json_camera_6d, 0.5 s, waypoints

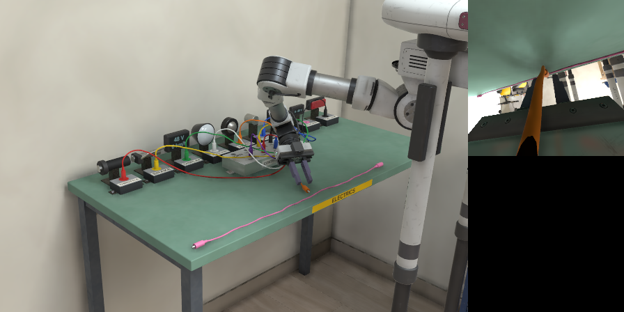R 214 73 1738, 25 82 -51, 95 -11 30, 26. Base. Camera 732, 1 -93 -37
{"arm": {"position": [0.214, 0.073, 1.738], "rotation": [-0.191, 0.561, 0.805, 0.948, -0.106, 0.299], "gripper": 0.026}, "base": [0.000, 0.000, 0.000]}

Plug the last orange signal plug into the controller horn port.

{"arm": {"position": [0.218, 0.092, 1.733], "rotation": [-0.191, 0.562, 0.805, 0.949, -0.106, 0.298], "gripper": 0.000}, "base": [0.000, 0.000, 0.000]}
